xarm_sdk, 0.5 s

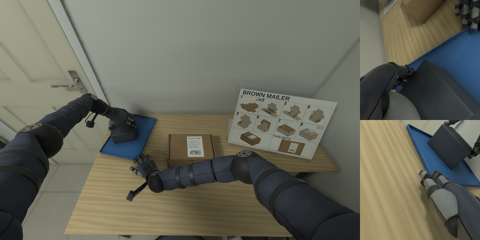R 421 165 -19, 9 7 -99, 81 58 12, 32, tips 56 104 75, 28 147 93, 5 155 100, -18 145 97, -40 123 86. L 660 312 76, 18 10 -98, -6 99 9, 96, tips 32 20 120, 19 -112 121, 4 -107 125, -13 -104 122, -28 -101 104. Base. Head 0 48. Camera 126 -2 716, 67 0 -74, 0 -100 0
right.set_servo_cartesian([421.3, 165.5, -19.3, 173.3, -0.3, 125.8])
right.set_gripper_position(287)
right.move_thumb(55.5, 103.5, 74.5)
right.move_index(28.0, 146.9, 92.5)
right.move_middle(5.5, 155.1, 99.9)
right.move_ring(-17.7, 145.2, 97.5)
right.move_little(-39.8, 122.6, 85.6)
left.set_servo_cartesian([660.0, 312.2, 75.9, 174.7, 10.5, -177.3])
left.set_gripper_position(850)
left.move_thumb(32.4, 19.9, 119.6)
left.move_index(19.0, -112.0, 121.2)
left.move_middle(3.6, -107.1, 125.1)
left.move_ring(-12.8, -104.5, 122.5)
left.move_little(-27.7, -101.0, 103.9)
base.move(0.0, 0.0, 0.0)
head.move(-0.1, 47.9)

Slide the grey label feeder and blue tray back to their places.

right.set_servo_cartesian([419.5, 134.5, -27.0, 175.0, -0.1, 125.3])
right.set_gripper_position(129)
right.move_index(25.8, 133.4, 106.7)
right.move_middle(1.9, 150.2, 105.6)
right.move_ring(-17.8, 144.6, 97.8)
right.move_little(-39.8, 122.7, 85.4)
left.set_servo_cartesian([653.5, 313.7, 74.7, 176.6, 10.7, -181.5])
left.move_thumb(-0.5, 1.5, 121.7)
left.move_index(23.1, -90.0, 128.2)
left.move_middle(6.4, -97.6, 126.2)
left.move_ring(-10.7, -101.0, 123.0)
left.move_little(-27.6, -102.0, 103.9)
base.move(0.0, 0.0, 0.1)
head.move(-0.2, 48.0)
